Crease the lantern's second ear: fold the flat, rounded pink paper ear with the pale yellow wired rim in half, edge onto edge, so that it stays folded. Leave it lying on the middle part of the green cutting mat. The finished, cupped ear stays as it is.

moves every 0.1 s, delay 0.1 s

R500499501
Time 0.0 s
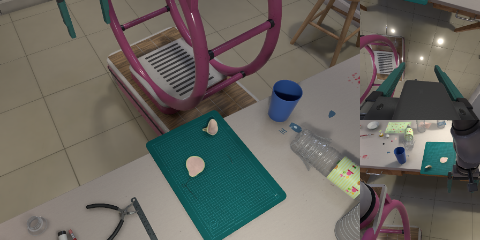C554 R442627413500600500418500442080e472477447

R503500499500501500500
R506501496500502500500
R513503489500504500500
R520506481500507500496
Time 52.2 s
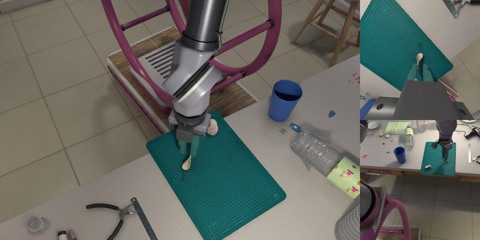C554 R501670352500600500406500534015e517520394

R500499501500500500496
hold
R500498501500500500497
hold
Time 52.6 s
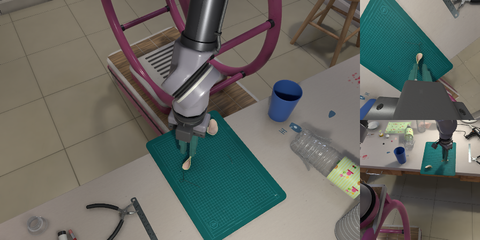C554 R500671352500600500406500534011e517521394

R501498501500500500497
hold
R500499501
hold
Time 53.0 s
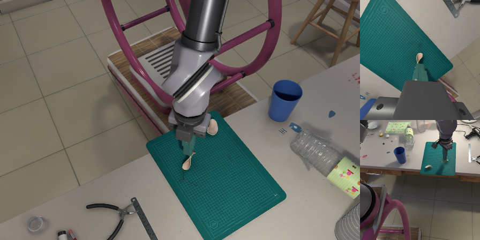C554 R500670352500600500406500534000e517520394

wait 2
R499500502
R498501502
R497502502
R498502501
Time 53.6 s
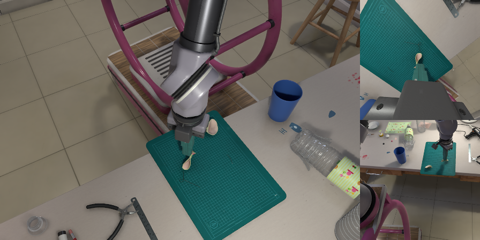C554 R500671353500600500406500534000e516521394

R500502501
hold
R501502501
R502502501
R503502501
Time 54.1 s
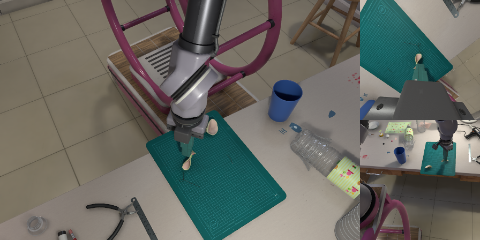C554 R500672352500600500406500534000e516522394

R504502501
R505501501
R506501500
R507502500
R508502500
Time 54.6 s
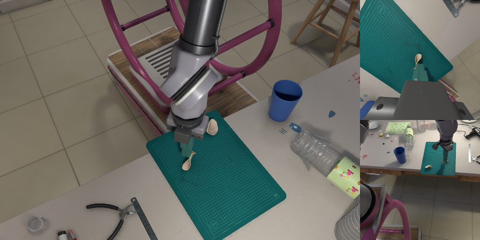C554 R500672352500600500406500535000e516522394

hold
R509502500
R510502500
R510502499
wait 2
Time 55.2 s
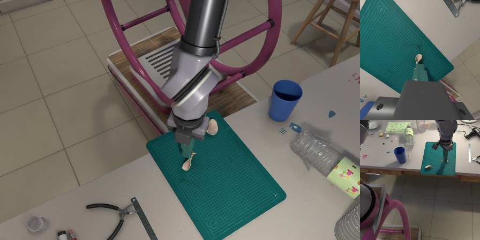C554 R500673352500600500406500535000e517523393

R509501500
hold
hold
hold
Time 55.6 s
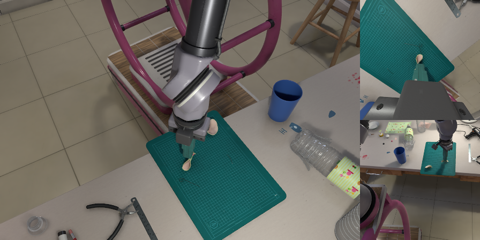C554 R500673352500600500406500535000e517523393

hold
hold
hold
R503498500
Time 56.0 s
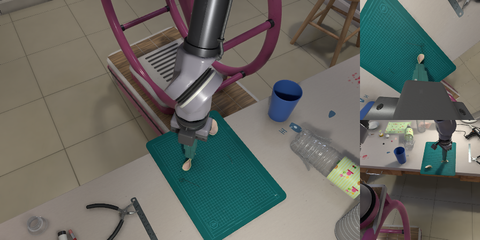C554 R502673352500600500406500534000e518523393

hold
hold
R497498500
hold
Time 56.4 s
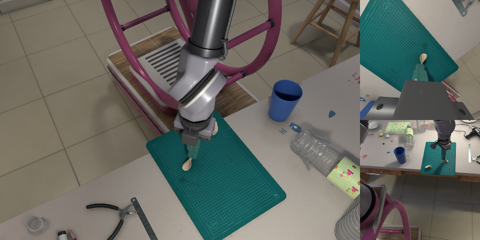C554 R503673352500600500406500534000e519523393

hold
hold
hold
hold
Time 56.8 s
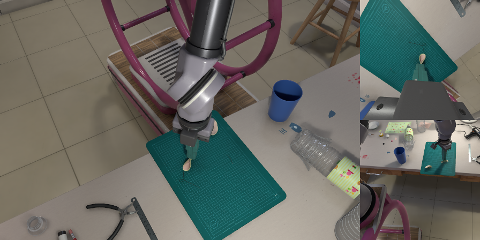C554 R503673351500600500406500534000e518523393

hold
R500497502
R500496502
R499495502
R498496502
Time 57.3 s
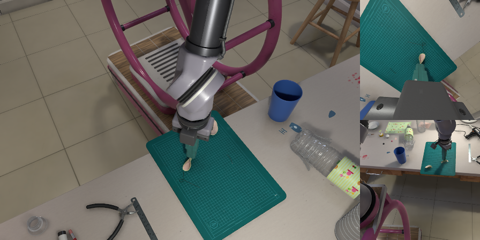C554 R502672352500600500406500534000e518522394

R496497503
R495498503
R495498503
R495499502
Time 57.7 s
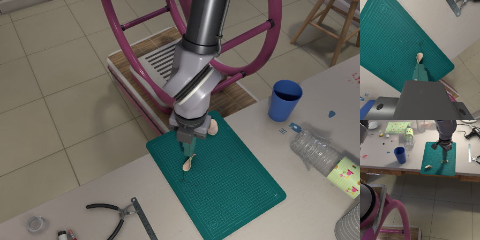C554 R501672352500600500406500534000e517522394

R495500502
R495502503
R497503503
R499503502
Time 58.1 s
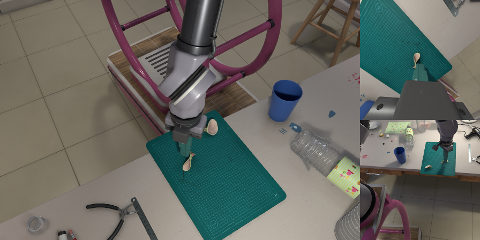C554 R499673353500600500406500534000e515522394

R500503501
R500502500
R501501500
R502500501
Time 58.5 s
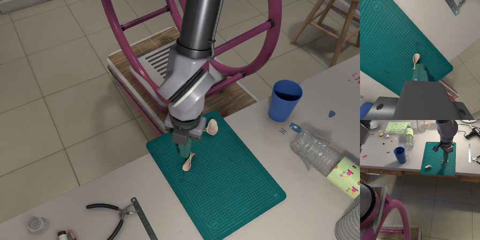C554 R498675353500600500406500534000e514523393

R502499501
R502499500
R502499500
R502498501
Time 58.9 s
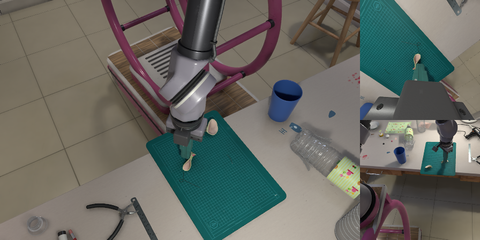C554 R499675353500600500406500534000e515524393

R502498501
R502498500
R502499500
R502498500
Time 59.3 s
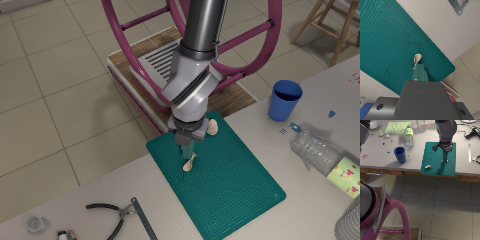C554 R500675352500600500406500534000e516524393

R503498501
hold
R502499500
R502499500
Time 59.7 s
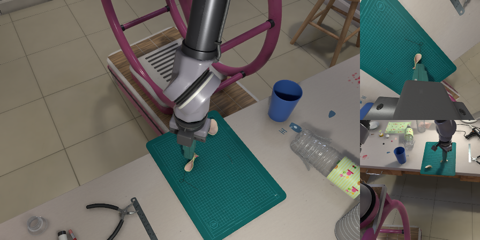C554 R501675352500600500406500534000e516524393

R502499500
R502498501
R501498501
hold
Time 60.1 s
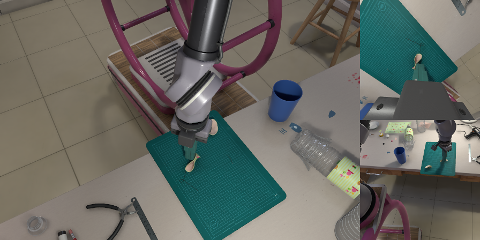C554 R502675352500600500406500534000e517524393

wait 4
R501498501
R502498500
R503499500
R503499500
R503498500
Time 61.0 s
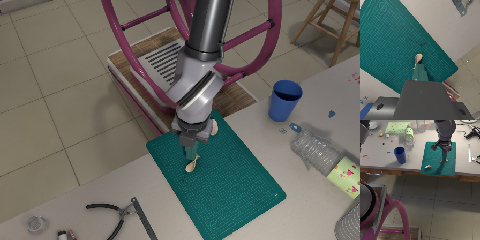C554 R502675352500600500406500534000e518524393

R503498500
R503498500
R503499500
hold
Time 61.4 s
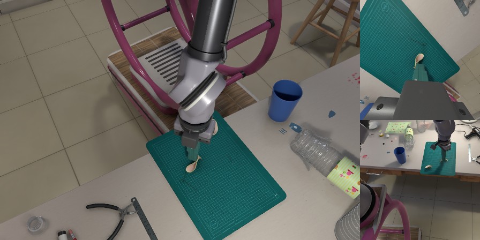C554 R503675351500600500406500534000e519524393

hold
R499497501
R499496502
R499495502
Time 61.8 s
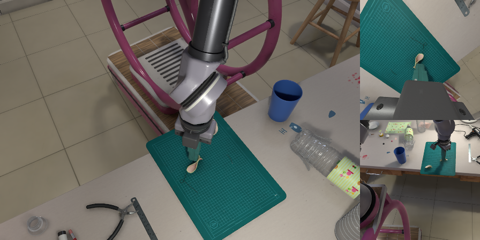C554 R504675351500600500406500534000e519524393

R500494501
R501493501
R502494501
R503497500
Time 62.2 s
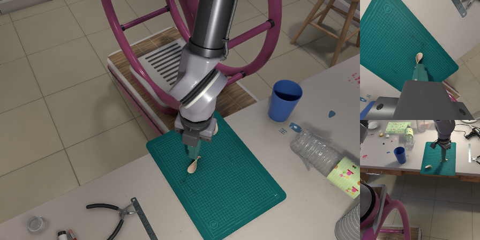C554 R504673351500600500406500534000e519523393

R504498500
R503499500
hold
hold
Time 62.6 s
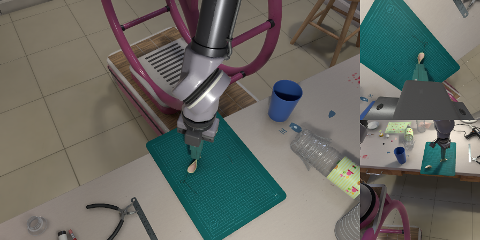C554 R505673351500600500406500534000e520523394

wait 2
R499500502
R499501502
R499501501
R500501501
R501500501
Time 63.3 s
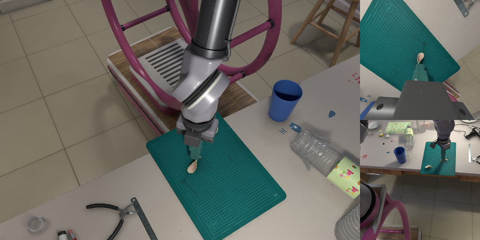C554 R505673351500600500406500534000e520523393

hold
R502498500
R502499500
hold
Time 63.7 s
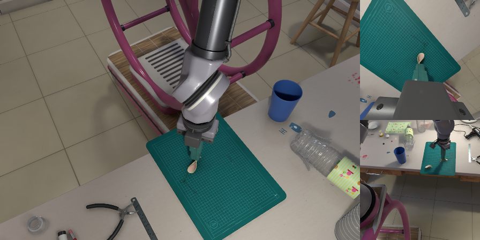C554 R505674351500600500406500534000e520524393

R502499500
hold
R502499501
R502499501
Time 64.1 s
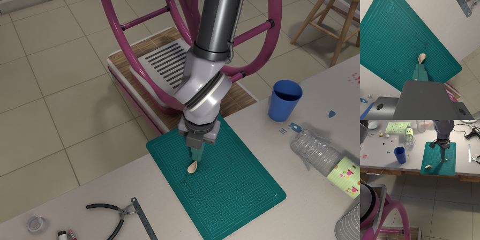C554 R506674350500600500406500534000e521524393

hold
R502499500
hold
hold
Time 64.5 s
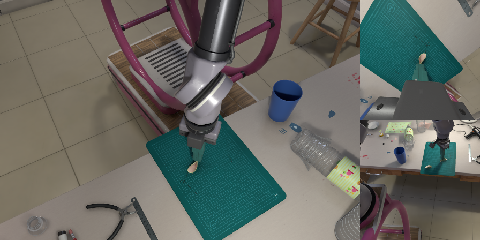C554 R507674350500600500406500534000e521524393

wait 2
R501499501
hold
R502499500
R502499500
R502500501
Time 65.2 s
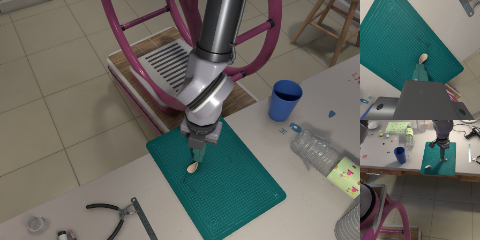C554 R507675350500600500406500534000e521525393

R502500501
R503499500
R502499500
R502500501
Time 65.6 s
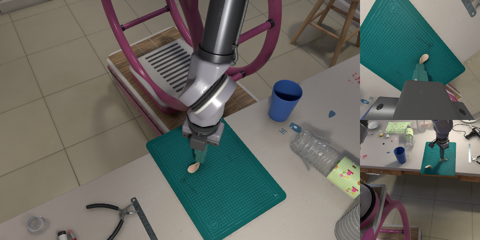C554 R508675350500600500406500534000e522525393

hold
R502500501
R502500500
R502500500
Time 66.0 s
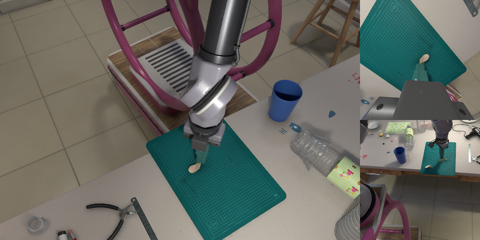C554 R509676349500600500406500534000e523526393

hold
R502500501
R502500500
hold
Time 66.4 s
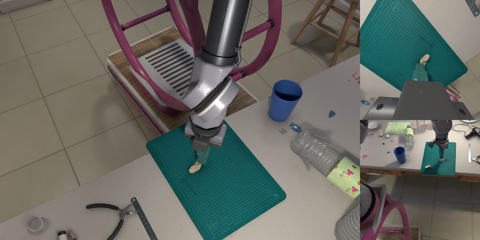C554 R509676349500600500406500534000e523526393

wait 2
R501499501
R501500501
R501500501
R501500501
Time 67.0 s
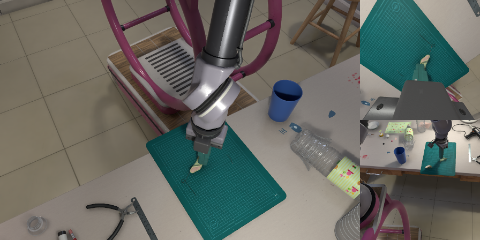C554 R510677349500600500406500534000e523527392

R501500501
R501501500
R501501500
R501500501
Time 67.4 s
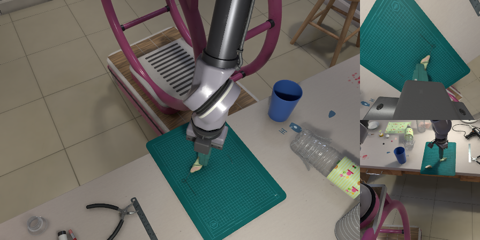C554 R510677349500600500406500534000e524527392

R501500501
R501500501
hold
hold
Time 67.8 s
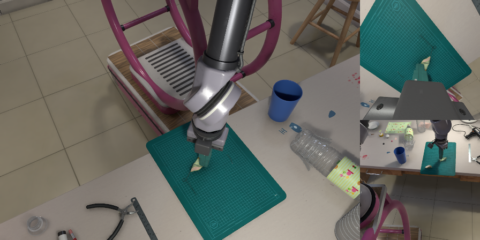C554 R510678349500600500406500534000e524528392

hold
R500497501
R500495501
R500493501
R500492501
R500492501499500500506
